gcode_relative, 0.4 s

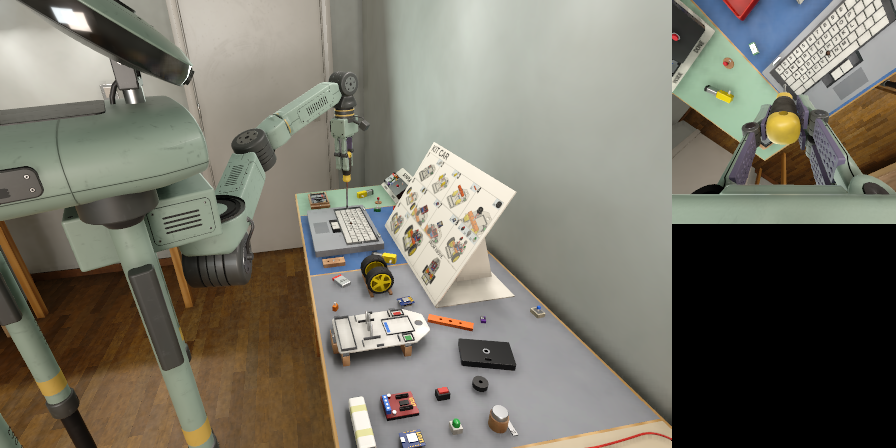R 740 368 188, 0 0 -100, -89 -45 0, 31. Base. Camera 125 -665 555, 43 79 -44, 86 -50 -5

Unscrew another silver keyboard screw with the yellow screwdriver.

G91 G1 X-0.7 Y3.1 Z0.1 A0.0 B-0.1 C49.4 S21.5
